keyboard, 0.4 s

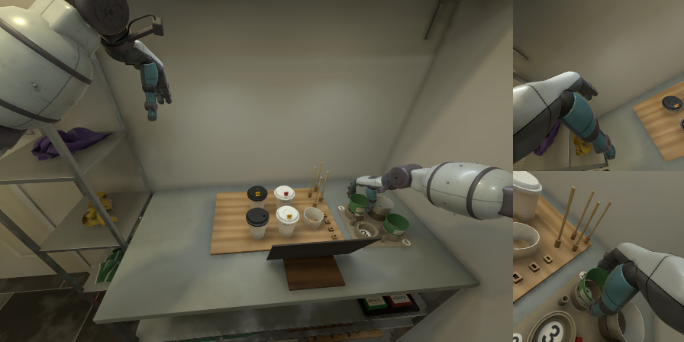R 472 653 671, 1 100 0, -33 0 94, 74, tips 22 11 153, 34 106 155, 9 105 154. L -277 186 577, 0 100 0, 12 0 -99, 119, tips 22 14 152, 30 -130 154, 6 -130 154. Base. Camera 748, 0 58 81, 100 0 0

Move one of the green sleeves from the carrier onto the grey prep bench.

R> d3 r11 s58 x5 thumb 0 -5 0 index 0 2 0 middle 0 3 1
